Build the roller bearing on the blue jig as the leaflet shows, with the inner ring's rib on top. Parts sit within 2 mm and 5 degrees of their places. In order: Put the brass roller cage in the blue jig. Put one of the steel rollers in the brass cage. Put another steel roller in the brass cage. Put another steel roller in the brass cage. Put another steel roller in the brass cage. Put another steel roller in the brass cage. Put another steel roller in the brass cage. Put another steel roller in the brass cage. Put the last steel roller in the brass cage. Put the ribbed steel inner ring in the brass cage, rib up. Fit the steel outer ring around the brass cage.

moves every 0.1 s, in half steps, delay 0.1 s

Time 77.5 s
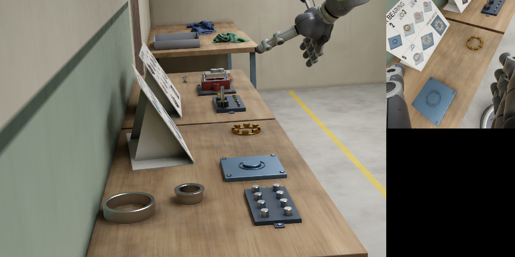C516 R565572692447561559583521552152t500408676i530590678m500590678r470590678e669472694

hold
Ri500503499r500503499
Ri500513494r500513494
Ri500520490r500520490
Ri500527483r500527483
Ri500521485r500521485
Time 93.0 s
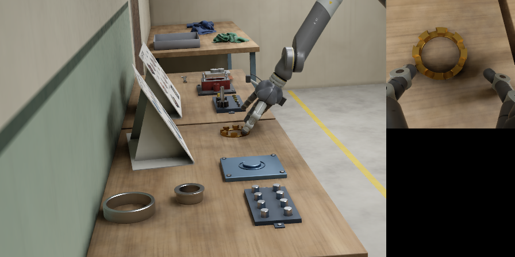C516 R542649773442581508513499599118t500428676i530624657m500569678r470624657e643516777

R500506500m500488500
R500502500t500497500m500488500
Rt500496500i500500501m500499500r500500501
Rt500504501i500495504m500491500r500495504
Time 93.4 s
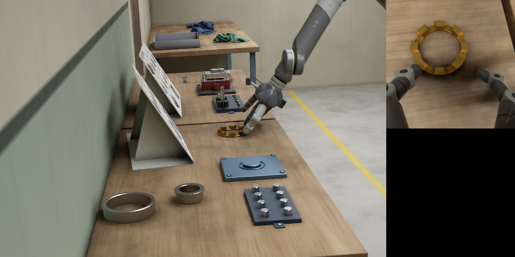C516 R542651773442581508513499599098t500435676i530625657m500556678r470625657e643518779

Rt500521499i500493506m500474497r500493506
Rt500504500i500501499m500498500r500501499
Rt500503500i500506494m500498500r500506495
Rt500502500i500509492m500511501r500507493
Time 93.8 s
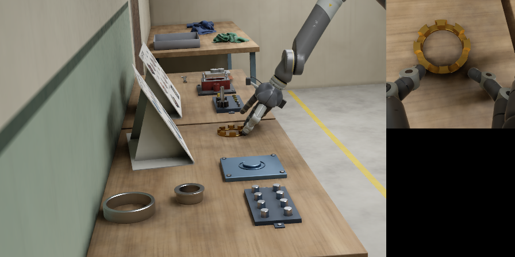C516 R542651773442581508513499599078t500443676i530618663m500544678r470619662e643518778

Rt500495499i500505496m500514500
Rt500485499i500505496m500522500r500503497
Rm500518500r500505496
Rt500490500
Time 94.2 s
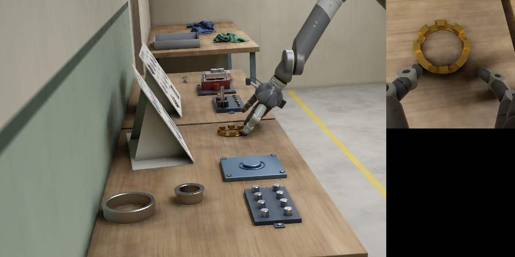C516 R541651773442581508513499599105t500435676i530624658m500563679r470621660e643518779

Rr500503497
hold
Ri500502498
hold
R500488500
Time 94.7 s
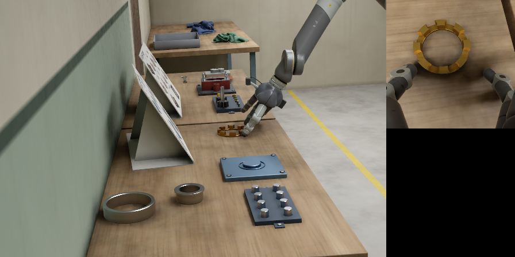C516 R541651773442581508513499599118t500428676i530623658m500569678r470625657e643518779

R500470500
R500460498
R500462500
R500474502
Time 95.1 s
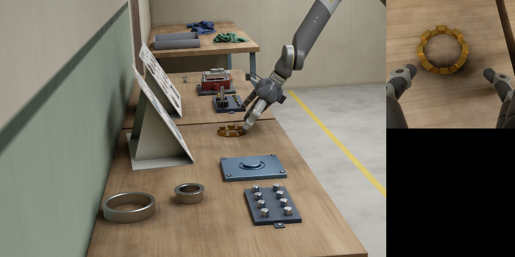C516 R542645773442581508513499599118t500428676i530623659m500569678r470625657e644513775

hold
hold
R486502497500496500500
R471502494500492500500
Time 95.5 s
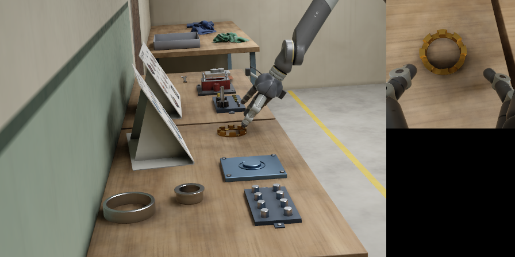C516 R542642773442581508513499599118t500428676i530623659m500569678r470625657e644510773

R455504492500490500500
R449506490500488500500
R455504492500488500500
R469502494500492500500
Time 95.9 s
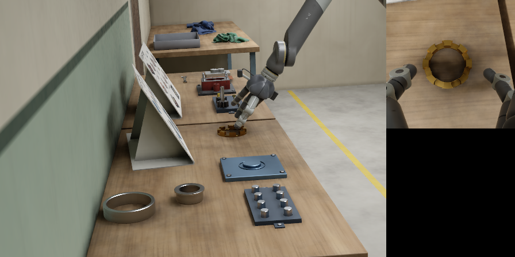C516 R533643771441581503505500600118t500428676i530623659m500569678r470625657e636511770

R484500497500496500500
hold
hold
hold
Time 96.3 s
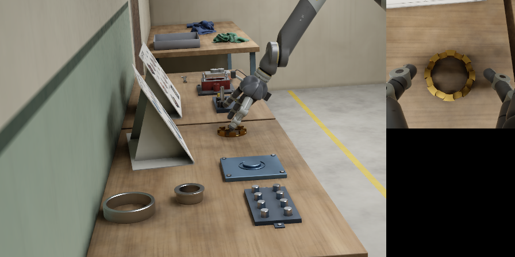C516 R528643770441581501501500600118t500428676i530623659m500569678r470625657e632511768

R500516500
R502530500
R500530502
R500524500t500505500i500502498m500497500
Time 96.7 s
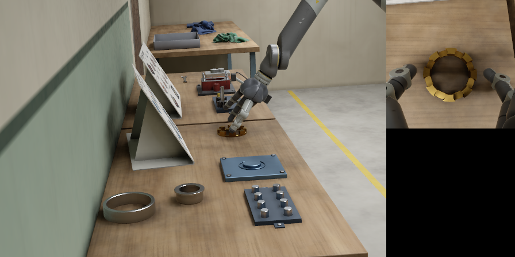C516 R528647770441581501501500600118t500428676i530623659m500569678r470625657e632514771

R500516500t500512500m500489500
R500508500m500489500
Rt500508500m500489500
R502500500t500494500m500500499
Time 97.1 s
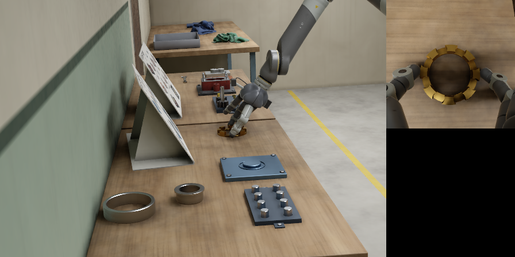C516 R528651770441581501501500600101t500436676i530622659m500561678r470625657e631518773

Rt500502501i500501499m500488500r500497503
Rt500513501i500497502m500475499r500493506
Rt500521500i500493505m500466497r500493506
Ri500493506m500469496r500492506
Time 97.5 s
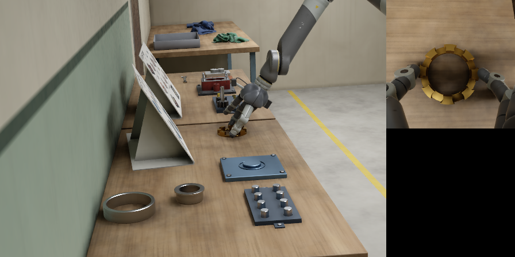C516 R529651771441581501501500600098t500435677i530620661m500556678r470622659e632518773

Rt500526498i500495503m500464494r500492506
Ri500498502r500492506
Ri500496502r500492506
Ri500493504
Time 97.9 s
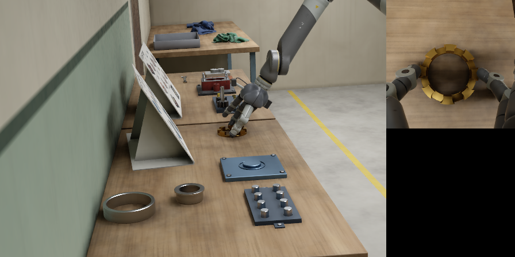C516 R529651771441581501501499600096t500436676i530610669m500556678r470616664e632518773

Ri500493504r500492505
Ri500493504r500492505
R498496498
R499480496i500496502r500492505
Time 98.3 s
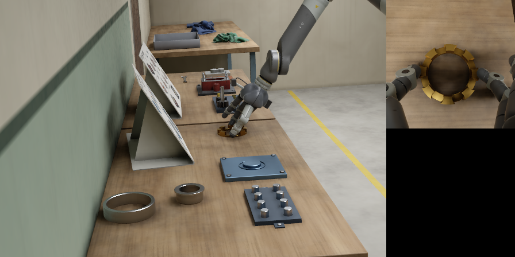C516 R529651771441581502501498600096t500436676i530602673m500556678r470613666e631518773

R500460488498498500500i500497501r500492505
R504442470498496500500i500497501r500492505
R506434446500492502500i500497501r500492505
R506440424500490502500
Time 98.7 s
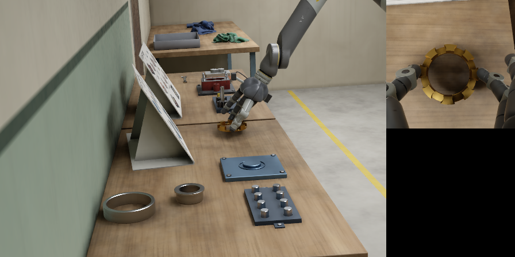C516 R529643767442581500500499600096t500436676i530598675m500556678r470604672e632510767

R509454410500488500500
R507476398500486498500i500498501m500463494r500499500
R510492394498486500500
R510498392498486500500
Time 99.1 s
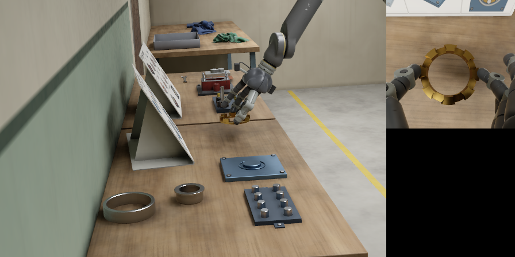C516 R531633748441581496491499600096t500437676i530596676m500557678r470598675e633501759

R511498396500486500500r500498501e485502491
R508498392500486500500
R510498392498486500500
R510498394498484500500
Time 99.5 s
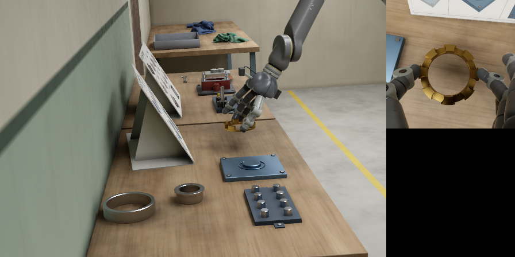C516 R533633724442581490481499598096t500437676i530594677m500556678r470597676e630501757

R510498394500486500500
R510498394500486500500
R510500392498486500500
R510502394498486500500e460512472
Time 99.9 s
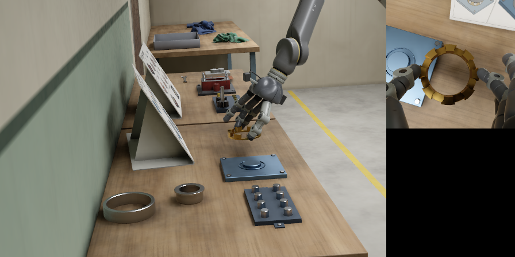C516 R535633701444581483470499596097t500437676i530594677m500556678r470596676e623501750

R509510398500486500500
R509524408500486500500
R508536424500490500500
R505532450498494500500
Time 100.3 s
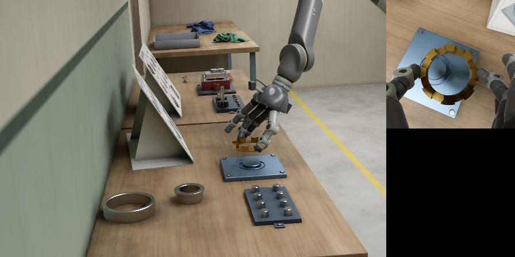C516 R537637678446581477461499592097t500437676i530594677m500556678r470596676e613505744

R504522470498496500500
R502512488
R503508496
R502506500
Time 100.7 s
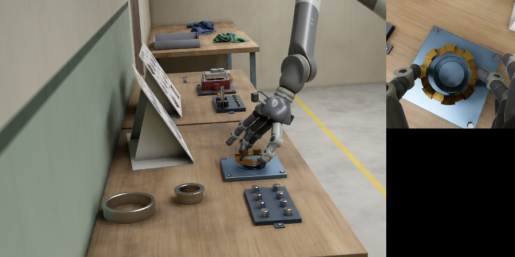C516 R537642670447581475458500591097t500437676i530594677m500556678r470596676e606511743

R502506500
hold
hold
R500498500
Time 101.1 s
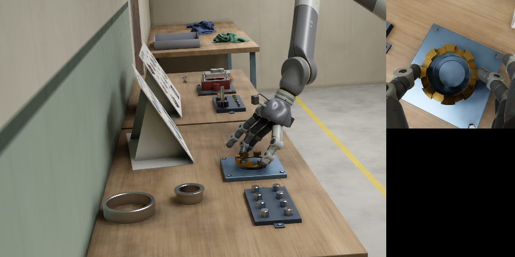C516 R537644670447581475458500591097t500437676i530594677m500556678r470596676e605513744

hold
R500498500502500502500
R500502502
R499504504502500500500
R497504504
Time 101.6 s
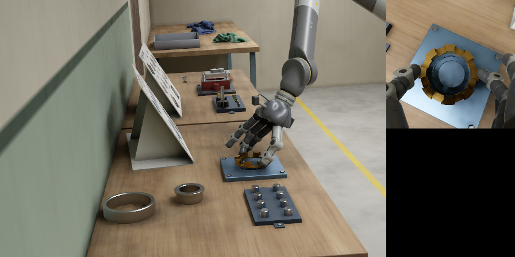C516 R537645670446581476458499591097t500437676i530594677m500556678r470596676e604514744

R499504504502502500500
R499506504
R500506502502500500500
R500504502
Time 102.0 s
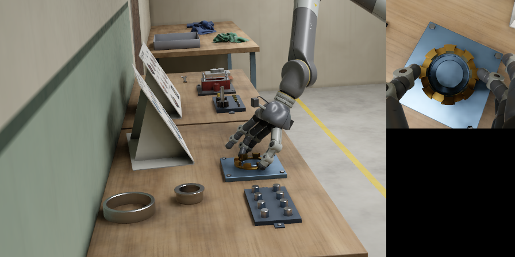C516 R537646671446581477458498591097t500437676i530594677m500556678r470596676e603515744

R500504502t500516500m500475498
R500504502t500504500m500494500
Rt500499500m500501500e499508506
R500502500t500498500m500502500
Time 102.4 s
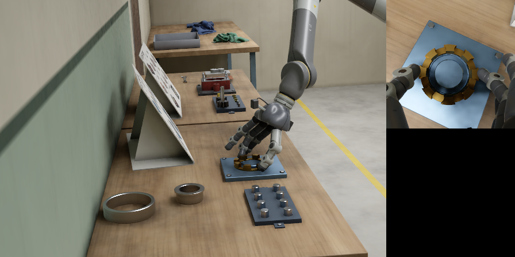C516 R537647671446581477458498591099t500436676i530594677m500558678r470596676e603516744

Rt500496501m500503500
Rt500496501m500503500
hold
R500496498t500497500
R501478496
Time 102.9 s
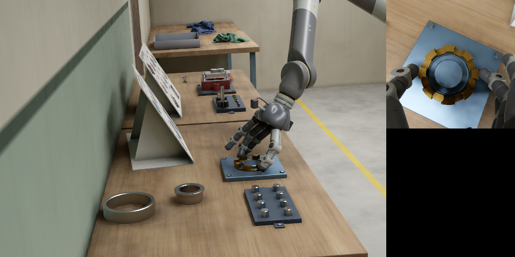C516 R536647672446581477458498591105t500433677i530594677m500561678r470596676e603516745

R500456488t500496499i500530480m500495500r500529481
R503442464500496502500t500502499m500488500
R502442437497494504500
R499454418497492506500m500488500e498478459
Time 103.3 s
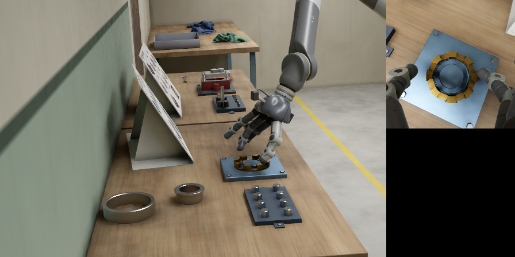C516 R537639668446581477457497590103t500430676i530616663m500557678r470617663e606508740

R499468406497490507500t500502500i500503498m500488500e483500462
R500486402497490507500t500505500m500488500e468516464
R500496400497490507500t500511500m500488500e458528464
R500500400495490507500t500515500m500488500e456534463
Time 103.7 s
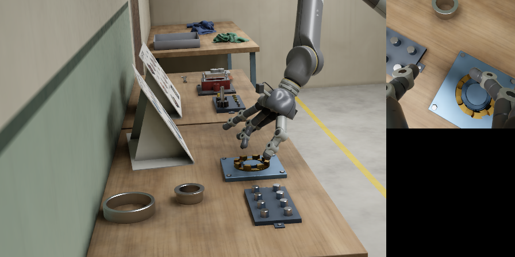C516 R537631648444577471451497587085t500433676i530625656m500542678r470624657e603507731

R500500400495490507500t500514500m500487500e457536459
R500500400495490507500t500511500m500494500e459536456
R501500398495490507500t500511500m500494500e462536452
R501500398495490507500t500512500m500496500e465538449
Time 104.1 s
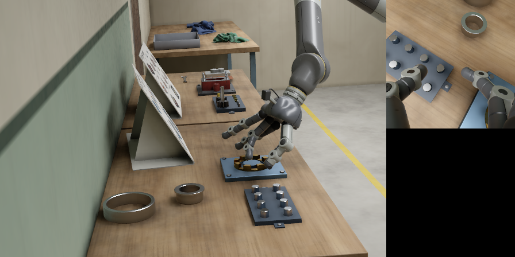C516 R537631626442574464445498584056t500448676i530625657m500528678r470624657e594514721

R500500400495490507500t500512500e469538447
R500500400495490507500t500512500e471538446
R500506402495492507500t500512500
R499520406493492507500t500512500
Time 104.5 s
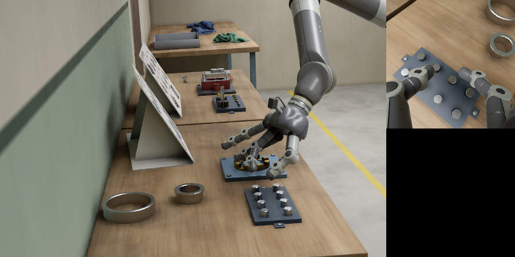C516 R537632603442569457439498579040t500461676i530625657m500524678r470624657e587521709

R502534415493490507500t500503499i500498501m500494498r500499501
R500538437t500501500i500499500m500500499r500501500
R499534459497496504500t500504499m500496499r500499500e482550476
R500526480t500511497i500498502m500488496r500496503e485542493
